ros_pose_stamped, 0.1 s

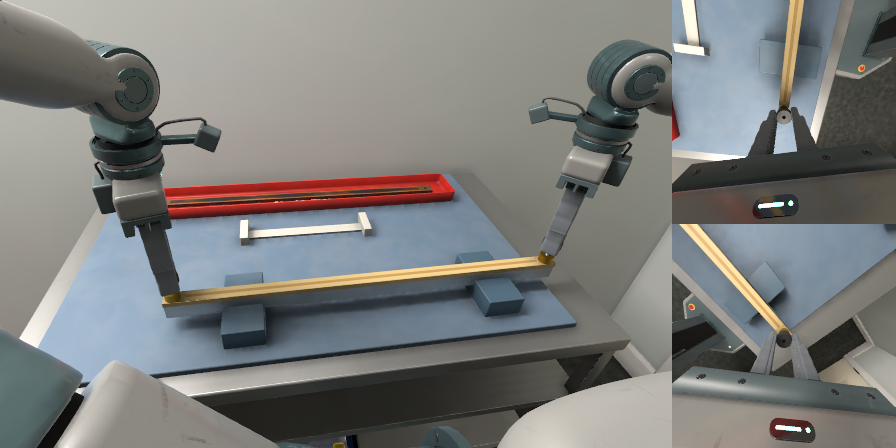R 498 -183 107, 0 0 -100, 73 -68 0, 27. L 443 407 106, 0 0 -100, -94 -35 0, 27. Base. Camera 35 223 479, 81 -9 -58, -8 -100 3
right_pose: {position: {x: 0.4984, y: -0.1826, z: 0.1070}, orientation: {x: -0.917, y: -0.398, z: 0.002, w: 0.000}}
right_gripper: {position: 0.0267}
left_pose: {position: {x: 0.4434, y: 0.4071, z: 0.1064}, orientation: {x: -0.821, y: 0.570, z: 0.000, w: 0.001}}
left_gripper: {position: 0.0267}
base: {forward: 0.0000, left: 0.0000, turn_left: 0.000}

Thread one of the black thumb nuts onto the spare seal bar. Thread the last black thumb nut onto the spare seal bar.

right_pose: {position: {x: 0.4985, y: -0.1826, z: 0.0992}, orientation: {x: -0.917, y: -0.398, z: 0.001, w: 0.000}}
right_gripper: {position: 0.0003}
left_pose: {position: {x: 0.4435, y: 0.4070, z: 0.0994}, orientation: {x: -0.821, y: 0.571, z: -0.001, w: 0.001}}
left_gripper: {position: 0.0167}
base: {forward: 0.0000, left: 0.0001, turn_left: 0.000}
